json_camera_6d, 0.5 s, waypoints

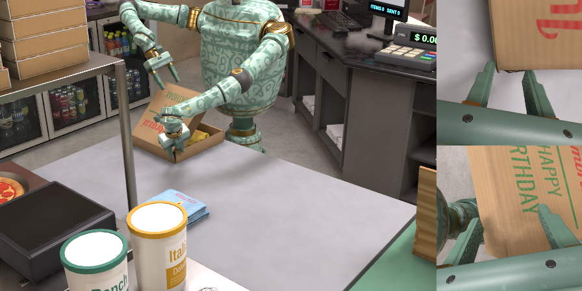R -200 -257 2216, 48 87 10, -69 45 -57, 71. L -160 24 2051, 2 60 80, 85 -44 31, 36. Base. Camera 1810, -1 -90 -43
{"right": {"position": [-0.200, -0.257, 2.216], "rotation": [0.543, -0.208, -0.814, -0.686, 0.449, -0.573], "gripper": 0.071}, "left": {"position": [-0.160, 0.024, 2.051], "rotation": [-0.534, -0.673, 0.512, 0.845, -0.438, 0.306], "gripper": 0.036}, "base": [0.000, 0.000, 0.000]}

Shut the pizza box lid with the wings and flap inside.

{"right": {"position": [-0.190, -0.245, 2.233], "rotation": [0.565, -0.218, -0.796, -0.691, 0.402, -0.600], "gripper": 0.067}, "left": {"position": [-0.161, 0.028, 2.054], "rotation": [-0.535, -0.670, 0.514, 0.845, -0.435, 0.311], "gripper": 0.036}, "base": [0.000, 0.000, 0.000]}
